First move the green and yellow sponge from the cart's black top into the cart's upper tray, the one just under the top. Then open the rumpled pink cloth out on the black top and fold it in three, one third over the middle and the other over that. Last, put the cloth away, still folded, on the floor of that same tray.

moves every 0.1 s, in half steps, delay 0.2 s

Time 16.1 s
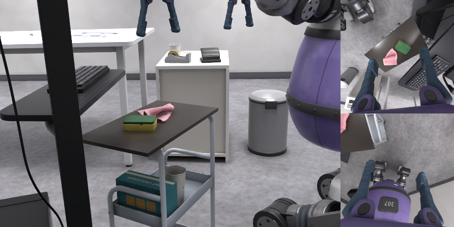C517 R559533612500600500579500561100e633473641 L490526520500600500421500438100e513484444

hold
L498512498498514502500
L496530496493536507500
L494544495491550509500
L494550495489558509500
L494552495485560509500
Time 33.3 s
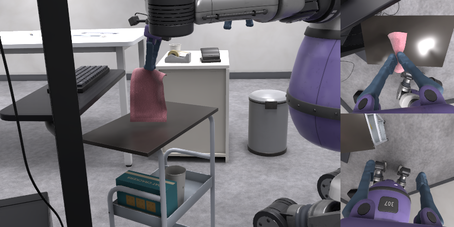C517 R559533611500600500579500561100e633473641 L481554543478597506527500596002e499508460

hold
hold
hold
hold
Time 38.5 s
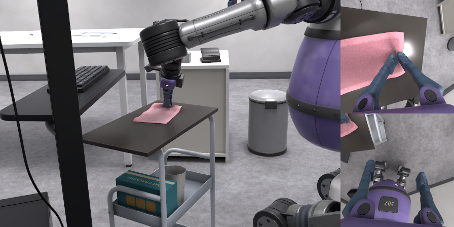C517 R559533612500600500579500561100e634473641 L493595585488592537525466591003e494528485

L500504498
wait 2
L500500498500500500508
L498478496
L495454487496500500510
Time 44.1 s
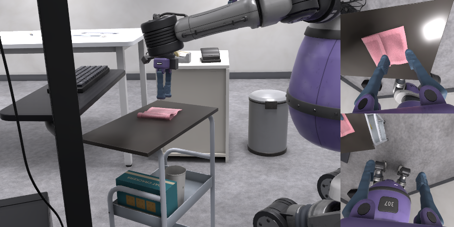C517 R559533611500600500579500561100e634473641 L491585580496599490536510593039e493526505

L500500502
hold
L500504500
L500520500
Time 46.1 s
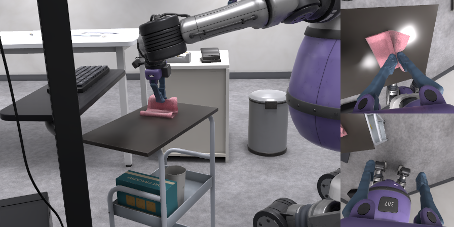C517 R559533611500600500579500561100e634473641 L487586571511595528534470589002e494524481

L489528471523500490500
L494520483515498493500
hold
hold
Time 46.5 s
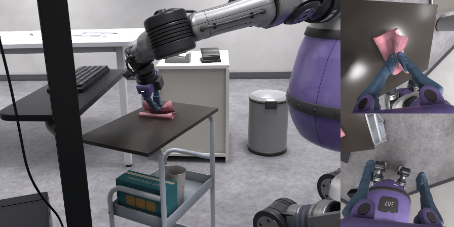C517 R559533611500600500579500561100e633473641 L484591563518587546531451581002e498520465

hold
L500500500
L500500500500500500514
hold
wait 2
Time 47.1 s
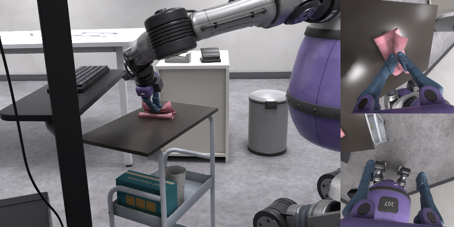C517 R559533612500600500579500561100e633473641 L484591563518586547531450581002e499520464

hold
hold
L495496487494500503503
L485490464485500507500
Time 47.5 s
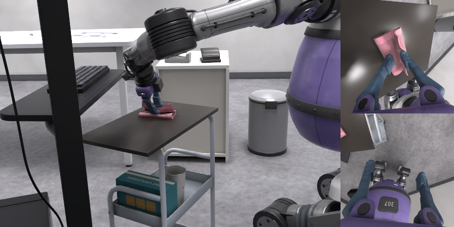C517 R559533612500600500579500561100e633473641 L484591563518586547531449581016e499520464

L486474456479500512513
L493454471474498520500
L505456492475492532519
L515480509481488548500
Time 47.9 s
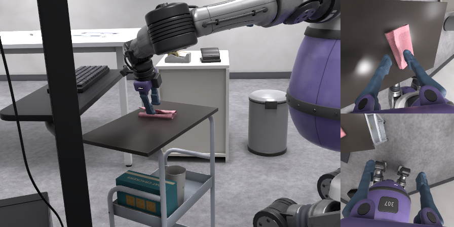C517 R559533611500600500579500561100e633473641 L482587556512593536534462586032e499517462

L524500520486488559522
L528506525492486562500
L526506525497486558518
L522504522497488554500
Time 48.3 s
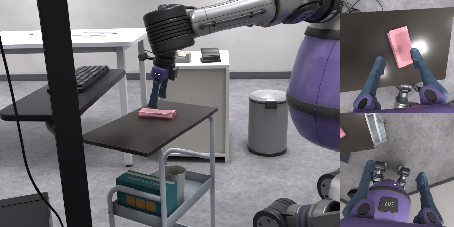C517 R559533611500600500579500561100e633473641 L485583557479595524536485592064e498518465

L516502518498492540500
L507500509500496520500
hold
hold
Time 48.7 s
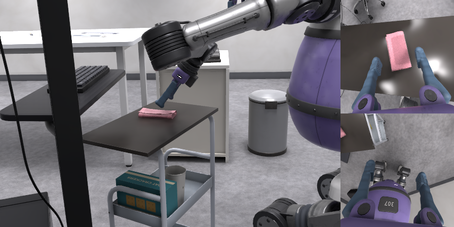C517 R559533612500600500579500561100e633473641 L491584562442579518530500595082e496528477

L490516503
L477530506500502498500
L473536508
L473536508500500500503
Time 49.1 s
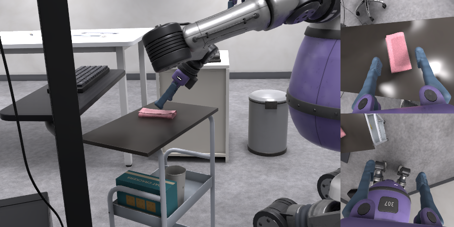C517 R559533612500600500579500561100e633473641 L489586563441579518530500595082e496529478

L477536508500500500500
L479532506500502498500
L488518503
L496504502
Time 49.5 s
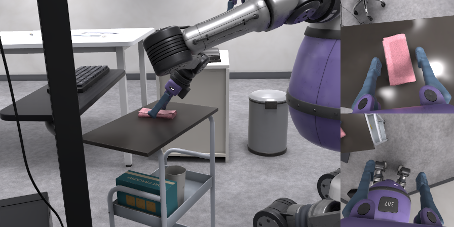C517 R559533612500600500579500561100e633473641 L483594564442579518530500595085e497531479

hold
L500500500500500500460
L500500500500500500460
L500500500500500500460
hold
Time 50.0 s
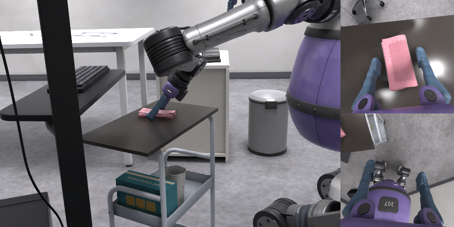C517 R559533612500600500579500561100e633473641 L482596565442580519531500595085e497531479

L500502500500500500460
L500502498500500500490
L500502498500500500490
L500502500500500500490
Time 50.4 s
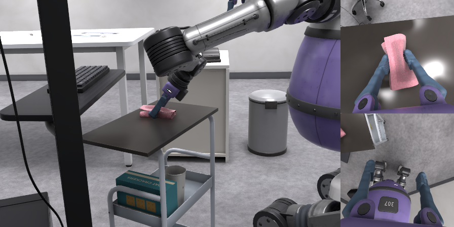C517 R559533611500600500579500561100e633473641 L482595565442579519531500595032e497531479

L500502500500500500490
L500502500500500500490
L500500500500500500490
L500500500500500500490
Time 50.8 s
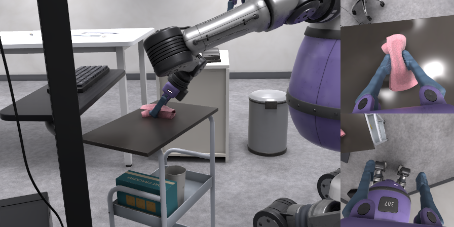C517 R559533611500600500579500561100e633473641 L482596565442579519531500595020e497532479

L500500500500500500494
L500500500500500500495
hold
hold
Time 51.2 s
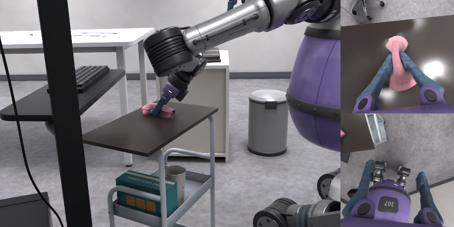C517 R559533611500600500579500561100e633473641 L482596565442579519531500595007e497532479

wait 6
L504470498498502500500
L517442494492506495500
L552448481479520484500
L588470466466534475500
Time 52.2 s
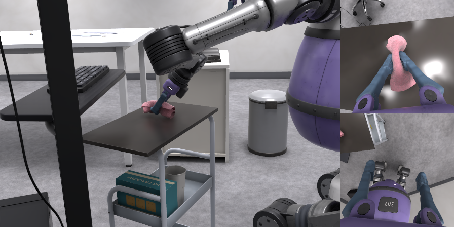C517 R559533612500600500579500561100e633473641 L483591564443580519532501595007e496531478

L604480458463540470500
L609484456463544466500e494478499
L608488458467548465500
L610492458471550463500
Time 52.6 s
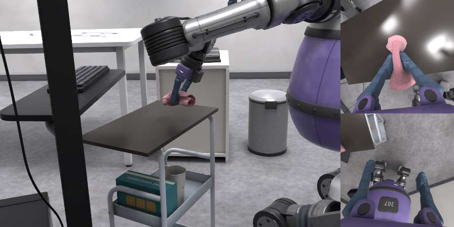C517 R559533612500600500579500561100e633473641 L502584557463592510557514581007e495525476

L608510462481552464500
L603534470493554467500
L584564482508550477500
L563586494523542486500
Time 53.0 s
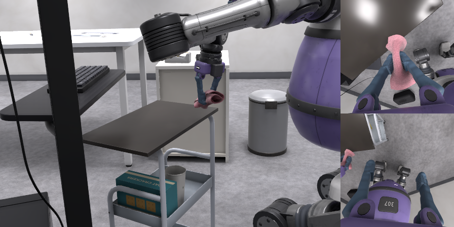C517 R559533612500600500579500561100e633473641 L523583549487599503583509555007e495523476

L540602506533534495500
L523608514538526502500
L514610517542522506500
L512608517541520508500
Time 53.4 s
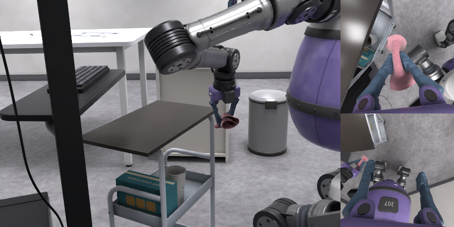C517 R559533611500600500579500561100e634473641 L538601547501598518597494525007e498528470

L504608518539512512500
L494606524535504513500
L479598528529492513500
L463586533523478510500
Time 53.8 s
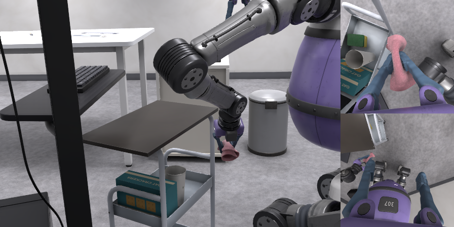C517 R559533611500600500579500561100e634473641 L540625551499589546599495510007e503538466

L444572537515464509500
L430558542511456507500
L427548545510456505500
L429542548508462503500
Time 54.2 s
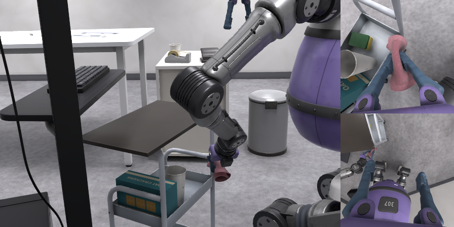C517 R559533611500600500579500561100e633473641 L530646560481578559596501529007e512553468

L437536552504472500500
L445530555500482498500
L452528558496494498500
L458528558492502497500
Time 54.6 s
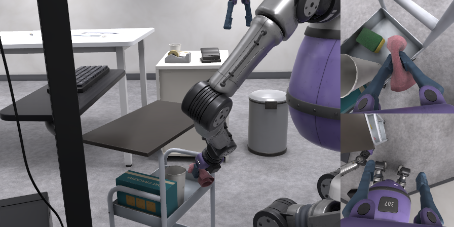C517 R559533612500600500579500561100e633473641 L516655571466576556586500551007e518564477

L470534545494502495500
L483542529496502498500
L493548511
L498546502
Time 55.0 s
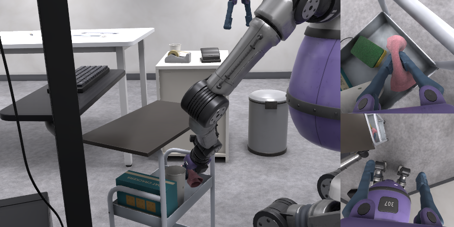C517 R559533612500600500579500561100e633473641 L508662581468578553586500552007e518567491

L500528498
hold
L500500500
hold
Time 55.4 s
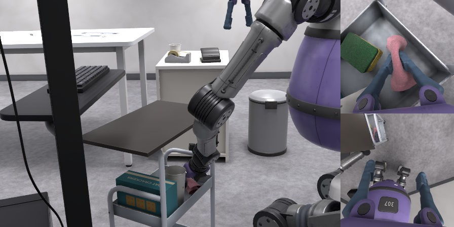C517 R559533612500600500579500561100e633473641 L507671583469579553586500551007e523571496

L500500500500500500540
L500500500500500500540
L500500500500500500540
L500500500500498500540
L500500500500498500533
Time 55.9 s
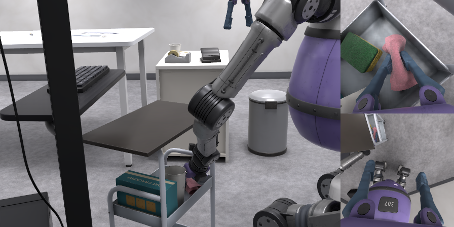C517 R559533612500600500579500561100e633473641 L507671583469579553586500551026e523571496

hold
hold
hold
hold
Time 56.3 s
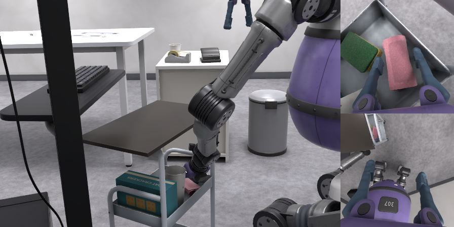C517 R559533612500600500579500561100e633473641 L507671583468579553586500551072e523571496

hold
L500496498
L503474494
L509450489500502500500
L522444476506504503500
L538450461512508505500
L553456449515512507500
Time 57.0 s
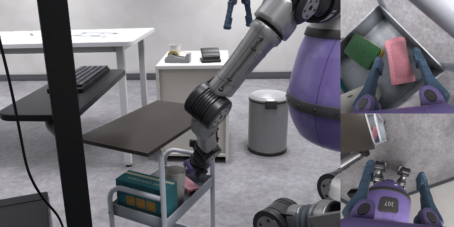C517 R559533611500600500579500561100e633473641 L508665582468579553586500551072e520568493

L564458442513516507500
L568450440504522502500
L568440440492528499500
L568434442482532494500
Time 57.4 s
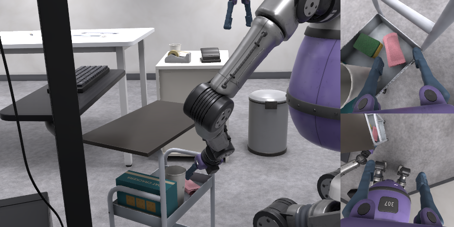C517 R559533612500600500579500561100e633473641 L517656573469573561589500545072e520565476

L565432446477536490500
L559440453479532490500
L546454462485526493500
L524474478490516495500
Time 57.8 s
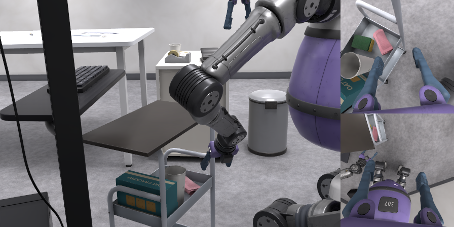C517 R559533611500600500579500561100e633473641 L532642560484578560597501525072e510550467

L507492495
hold
hold
hold
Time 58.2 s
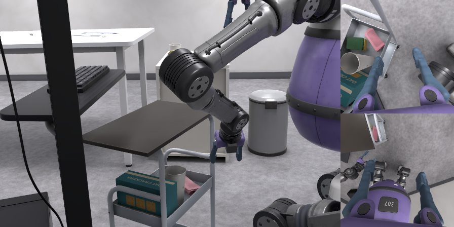C517 R559533611500600500579500561100e633473641 L540633553497584553600498509072e506543466

hold
hold
hold
hold
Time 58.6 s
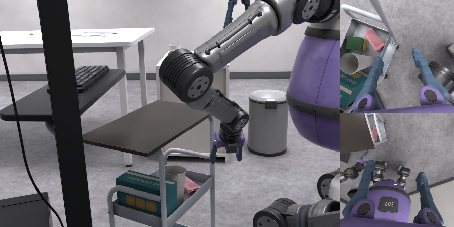C517 R559533611500600500579500561100e633473641 L540633553497584553600498509072e506543466

hold
hold
hold
hold
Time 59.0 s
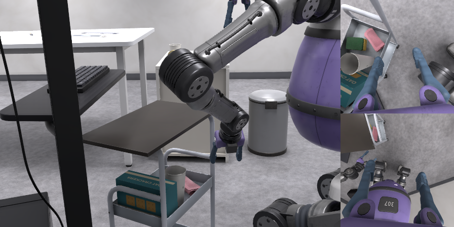C517 R559533612500600500579500561100e633473641 L540633553497584554600498509072e506543466

done
